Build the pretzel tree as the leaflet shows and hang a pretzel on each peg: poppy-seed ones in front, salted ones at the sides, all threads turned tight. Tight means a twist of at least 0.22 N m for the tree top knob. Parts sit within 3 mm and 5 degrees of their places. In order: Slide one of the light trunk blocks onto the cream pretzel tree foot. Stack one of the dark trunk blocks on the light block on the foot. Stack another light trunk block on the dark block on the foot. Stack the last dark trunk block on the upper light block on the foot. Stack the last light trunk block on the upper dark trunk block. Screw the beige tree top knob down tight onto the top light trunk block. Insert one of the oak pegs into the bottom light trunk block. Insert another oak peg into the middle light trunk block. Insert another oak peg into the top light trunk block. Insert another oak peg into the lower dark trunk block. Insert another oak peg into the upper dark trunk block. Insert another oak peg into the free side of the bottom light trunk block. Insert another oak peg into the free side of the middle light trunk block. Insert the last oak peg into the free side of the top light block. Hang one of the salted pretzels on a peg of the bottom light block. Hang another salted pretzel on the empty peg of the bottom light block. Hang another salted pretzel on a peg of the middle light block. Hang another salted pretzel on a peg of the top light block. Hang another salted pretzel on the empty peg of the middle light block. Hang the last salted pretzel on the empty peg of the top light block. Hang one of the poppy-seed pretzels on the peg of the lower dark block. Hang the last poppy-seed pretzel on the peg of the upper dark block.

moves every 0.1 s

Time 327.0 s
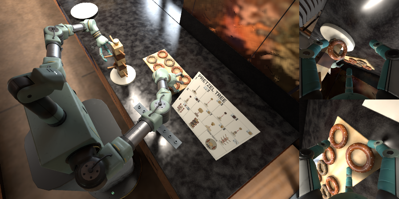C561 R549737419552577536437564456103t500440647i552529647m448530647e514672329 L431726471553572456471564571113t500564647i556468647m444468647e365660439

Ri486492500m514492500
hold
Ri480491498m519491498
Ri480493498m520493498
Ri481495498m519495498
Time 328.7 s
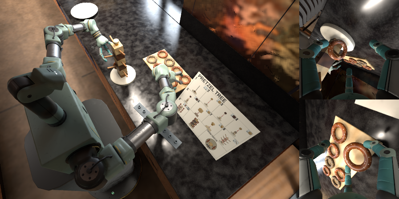C561 R542728415543582537423555468092t500439647i545522647m454522647e520664324 L431726471553572456471564571113t500564647i556468647m444468647e365660439

R467493480507516524500
R464496479508517526500
R461498481507518527500
R461499485506519528500
R459498490505519528500
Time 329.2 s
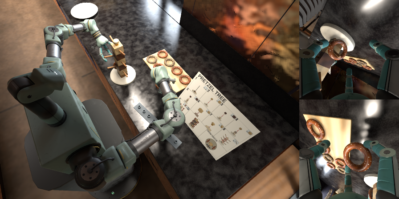C561 R524727407517591537402519498092t500439647i545522647m454522647e527667316 L431726471553572456471564571113t500564647i556468647m444468647e365660439

R457499494504519529500
R455499498502519528500
R454500501501519529500
R454500503500519528500
R456500503500519528500
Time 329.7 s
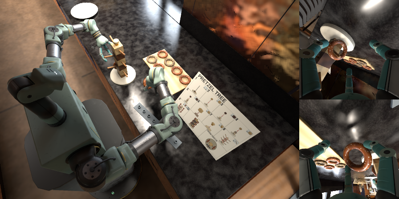C561 R503727408487591539407475528092t500439647i545522647m454522647e525677315 L431726471553572456471564571113t500564647i556468647m444468647e365660439

R459500503499518528500
R462500502498518529500
R466499501497518529500
R469498500496518529500
R471498500495517529500
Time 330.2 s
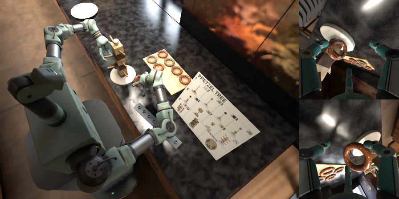C561 R486727409459581542439441554092t500439647i545522647m454522647e520690315 L431726471553572456471564571113t500564647i556468647m444468647e365660439

R472498499494516529500
R474499499493515529500
R475499499492514528500
R477498499492513525500
R480498498493511522500
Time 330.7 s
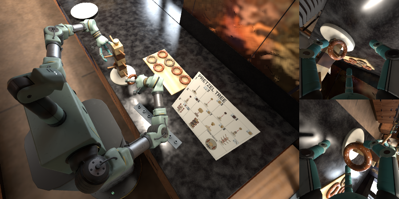C561 R474726409438564545482432571092t500439647i545522647m454522647e513702313 L431726471553572456471564571113t500564647i556468647m444468647e365660439

R485498498495508517500
R488499498496505513500
R493498499498503507500
hold
hold
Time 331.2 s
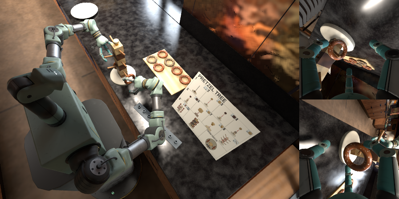C561 R470726410432556547497434575092t500439647i545522647m454522647e509708313 L431726471553572456471564571113t500564647i556468647m444468647e365660439

hold
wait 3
R497500501501502501500
R495502504502503502500
R492505508503505502500
R491506511504506502500
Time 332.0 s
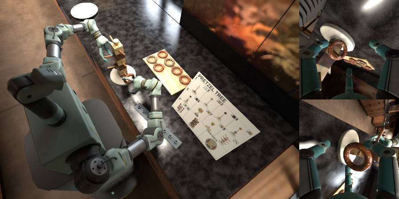C561 R468728412433554551502432574092t500439647i545522647m454522647e507710312 L431726471553572456471564571113t500564647i556468647m444468647e365660439

R489507512504506502500
R489506513503505502500
R489506514502503501500
R490505514
R491505511501501500500
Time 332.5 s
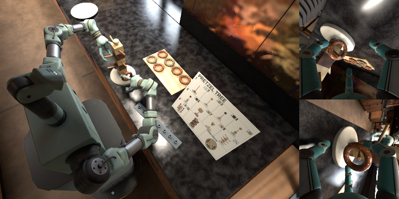C561 R463731419435550556507430571092t500439647i545522647m454522647e501713315 L431726471553572456471564571113t500564647i556468647m444468647e365660439

R494505508
R496505503
R498504501
R499504499
R499502499
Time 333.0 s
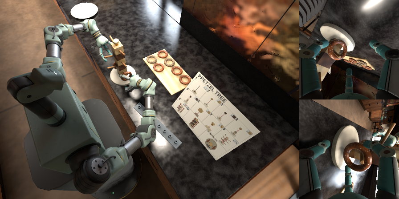C561 R462734421435550557508430571092t500439647i545522647m454522647e498713317 L431726471553572456471564571113t500564647i556468647m444468647e365660439

R499501498
hold
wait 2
Ri491499500m509498500
Ri500499500m500499500
Rt500498500i501501500m499501500
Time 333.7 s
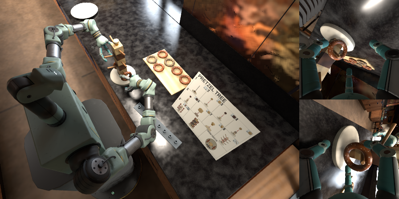C561 R462734421435550557508430571093t500439647i547523647m454522647e498714317 L431726471553572456471564571113t500564647i556468647m444468647e365660439

Rt500497500i502501500m498502500
Rt500495500i502502500m497502500
Rt500493500i508506500m491506500
Rt500497500i508508500m492507500
Ri505506499m495506499
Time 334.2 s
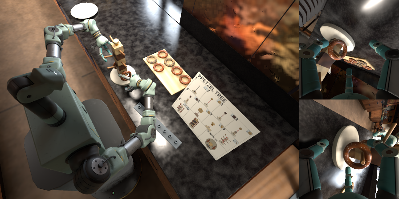C561 R462734421435550557508430571109t500435647i554528647m445528648e498714317 L431726471553572456471564571113t500564647i556468647m444468647e365660439

Rm499504499
Rt500498499
Ri500501500
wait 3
R503497495
R506496491
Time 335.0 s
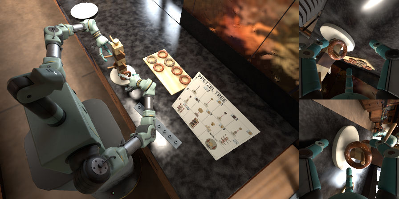C561 R462734421435550557508430571113t500435646i556532647m444532647e498714317 L431726471553572456471564571113t500564647i556468647m444468647e365660439

R510494486
R513491483t500502500
R517488478
R520486472
R523482466
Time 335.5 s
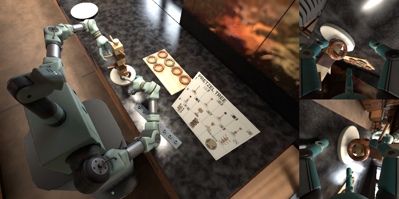C561 R469730413435550557508430571112t500436646i556532647m444532647e505715309 L431726471553572456471564571113t500564647i556468647m444468647e365660439

R525477460
R527472454
R527469449
R528465445
R527462442
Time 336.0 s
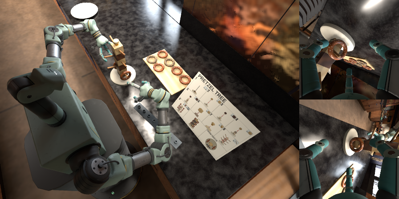C561 R482718392436550558508430571112t500436646i556532647m444532647e518714292 L431726471553572456471564571113t500564647i556468647m444468647e365660439

R525459441
R522457441
R519455441
R516453441
R513452441
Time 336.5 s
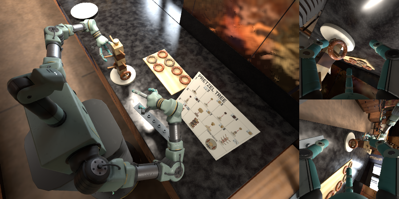C561 R492699366436550558508430571112t500436646i556532647m444532647e529706272 L431726471553572456471564571113t500564647i556468647m444468647e365660439

R511450442
R510449442e515477467
R509449443
R510451443
R511452444
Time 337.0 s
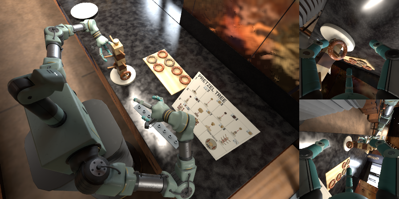C561 R497677340436551558508430571112t500436646i556532647m444532647e536695255 L431726471553572456471564571113t500564647i556468647m444468647e365660439

R513454445
R514456447
R513461453
R512467459
R509475468e500485483
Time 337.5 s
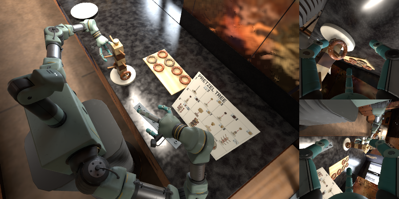C561 R504659317436550557508430571112t500436646i556532647m444532647e539683239 L431726471553572456471564571113t500564647i556468647m444468647e366660439

R507481476
R504489486
R502494493
R500498497
hold
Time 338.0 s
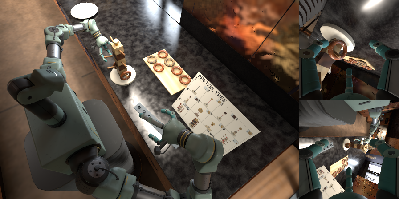C561 R506654311435550557508430571112t500436646i556532647m444532647e539680235 L431726471553572456471564571113t500564647i556468647m444468647e366660439

hold
hold
hold
R500500499
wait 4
B500503506
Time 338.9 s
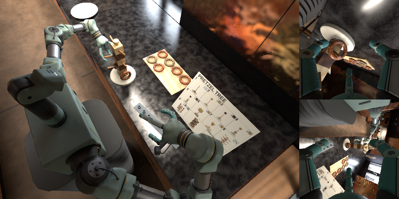C561 R506654312435550557508430571112t500436646i556532647m444532647e538680235 L431726471553572456471564571113t500564647i556468647m444468647e366660439

B501509515
B502515527
B503522537
B504528548
B504533557
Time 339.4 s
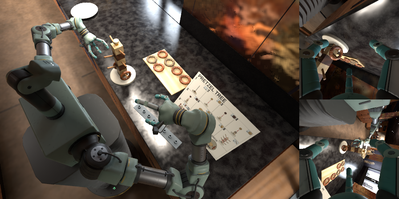C561 R500654332428550549499430571112t500436646i556532647m444532647e541680257 L405726480558572463463564567113t500564647i556468647m444468647e348660441

B504537565
B504541571
B504544577
R498499498 B504546581
B504548583
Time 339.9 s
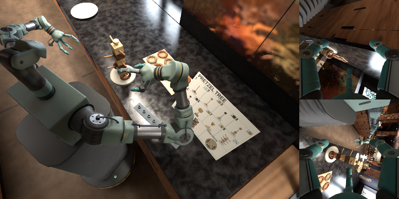C561 R477654372418550528480430568112t500436646i556532647m444532647e537680308 L346726490566572480446564554113t500564647i556468647m444468647e303660436

B504548583
B504548582
B504546580
B504543576
B503540569
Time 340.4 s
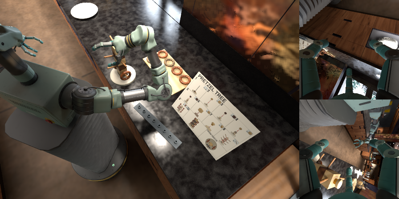C561 R441654406414550503461430560112t500436646i556532647m444532647e517680363 L282727482569572499433565537113t500564647i556468647m444468647e256660418

B503536562
B503531554
B503525545
B503519534
B502513522
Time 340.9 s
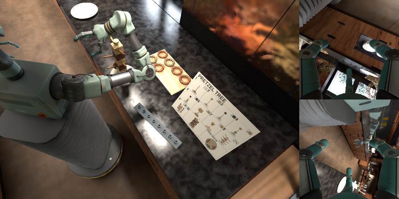C561 R416654421414550489452430552112t500436646i556532647m444532647e497680393 L247727470569572511428565525113t500564647i556468647m444468647e230660400

B501507511
hold
hold
R501499498
hold
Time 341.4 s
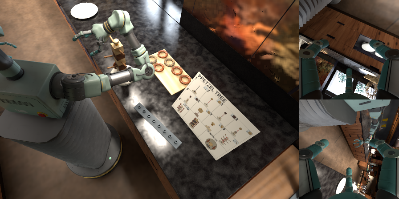C561 R416654421414550488452430552112t500436646i556532647m444532647e494680396 L246726468568572512427564525113t500564647i556468647m444468647e227660398

hold
R509498501504499499500t500502501
R521498502508498497500t500508501i490494501m510494501
R535497504513496495500t500503500i497499500m503499500
R544496506516495493500t500507500i490494500m511494500
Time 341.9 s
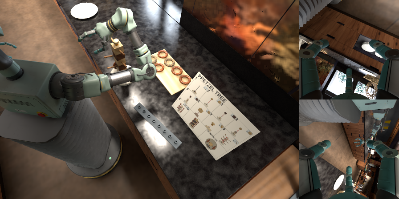C561 R423654423417555491447426542101t500441647i550529647m450529647e497677393 L245726469568572512428564525113t500564647i556468647m444468647e227660398

R554496509520493491500t500517499i478488498m522488498
R561497511522491489500t500498500i503502500m497502500 L501498499
R565501512524489488500m490506500
R566505512525488487500
R566512512525487486500
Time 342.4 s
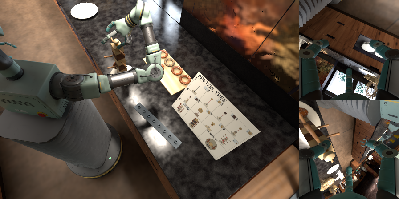C561 R452655430428569501431428506103t500440647i551530647m449530647e506663380 L245726469568572512428564525113t500564647i556468647m444468647e227660398

R566517512524487485500i502501499
R565523512523486484500
R564527512522485483500
R563529512521484483500
R563530512520484482500
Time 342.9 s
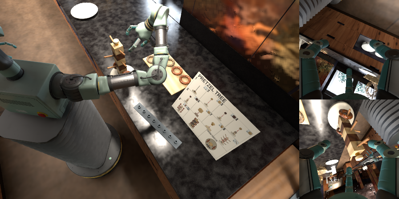C561 R482667436444582513420451466105t500440647i552530646m448530647e509655369 L246726468568572512428564525113t500564647i556468647m444468647e227660398

R563530512519484481500
R563530512518483481500
R562531513517482480500
R560532513516482480500
R558534513515482479500
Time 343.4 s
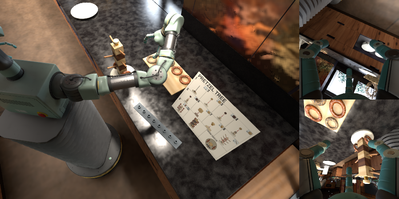C561 R511681443464590524424487436105t500440647i552530646m448530647e509655367 L246726469568572512428564525113t500564647i556468647m444468647e227660398

R555536512513482479500
R551539512512482479500
R547543512511483479500
R543546512510483479500
R540548511509483479500
